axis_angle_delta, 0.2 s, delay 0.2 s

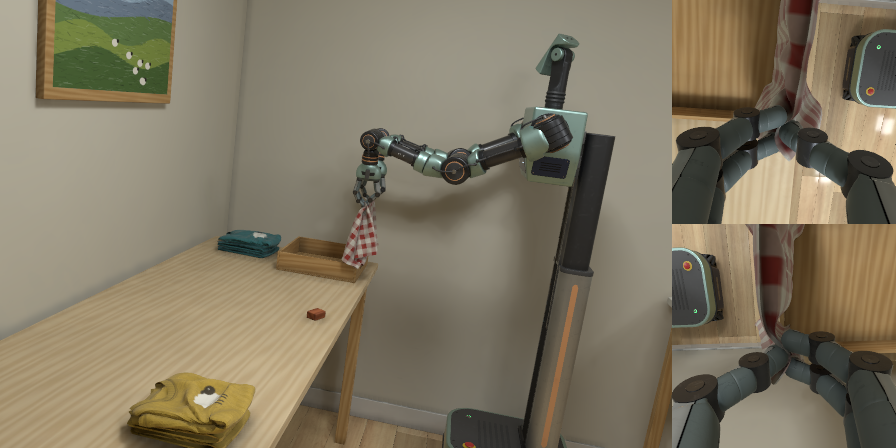R 655 -72 286, 0 14 -99, 100 1 0, 0, tips 0 -6 142, 12 6 144, -12 7 144. L 654 76 289, -1 -16 -99, -100 -2 1, 0, tips 0 5 143, 12 -6 145, -12 -8 146. Base. Camera 359 2327 646, 17 -97 -19, -97 -19 12

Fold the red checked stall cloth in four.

right position: -0.2 0.0 0.1; thumb: 0.0 1.7 -1.0; index: 0.0 -1.3 -0.7; middle: 0.0 -1.4 -0.7
left position: -0.2 0.0 0.1; thumb: 0.0 -1.9 -1.1; index: 0.0 1.4 -0.7; middle: 0.0 1.8 -0.8
base: 0.0 0.0 0.0
